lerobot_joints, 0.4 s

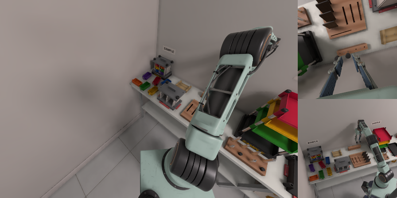R joints 29 47 -32 66 23 74 -11, 454 -442 165, -1 0 -100, 74 67 -1, 38. Torso joints 338. Base. Camera -3 130 647, 63 -3 -78, -6 -100 0
{"j1.pos": 29.1, "j2.pos": 47.1, "j3.pos": -31.9, "j4.pos": 65.5, "j5.pos": 23.2, "j6.pos": 74.1, "j7.pos": -11.4, "grip.pos": 27, "t1.pos": 338.1, "forward.pos": 0.0, "left.pos": 0.0, "turn_left.pos": 0.0}

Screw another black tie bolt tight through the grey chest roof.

{"j1.pos": 29.1, "j2.pos": 47.5, "j3.pos": -31.7, "j4.pos": 65.7, "j5.pos": 23.5, "j6.pos": 72.7, "j7.pos": -11.4, "grip.pos": 27, "t1.pos": 338.1, "forward.pos": 0.1, "left.pos": 0.0, "turn_left.pos": 0.0}
